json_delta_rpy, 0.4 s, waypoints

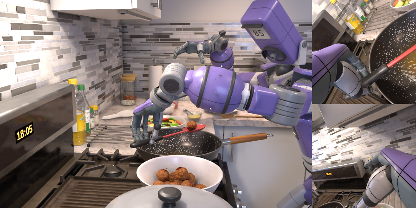R 474 -94 358, 20 84 -50, 95 -3 32, 96, tips 15 -12 123, 21 106 124, 4 106 125, -13 107 122. L 584 408 148, 8 4 -100, -75 67 -3, 18, tips 16 -29 124, 22 -61 126, 5 -63 125, -12 -61 122. Camera 444 1303 454, 12 -97 -21, -99 -13 -1

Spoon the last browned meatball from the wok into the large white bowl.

{"right": {"position": {"x": -0.4, "y": 0.2, "z": 0.3}}, "left": {"position": {"x": -50.7, "y": 137.7, "z": 32.8}, "rotation": {"roll": 0.9, "pitch": -1.9, "yaw": 16.9}, "grip": 0.03, "thumb": {"thumb_x": 1.6, "thumb_y": -31.3, "thumb_z": -12.2}, "index": {"index_x": -1.8, "index_y": 20.3, "index_z": -8.8}, "middle": {"middle_x": -0.6, "middle_y": 7.0, "middle_z": -3.3}, "ring": {"ring_x": 0.5, "ring_y": 2.7, "ring_z": -1.0}}}
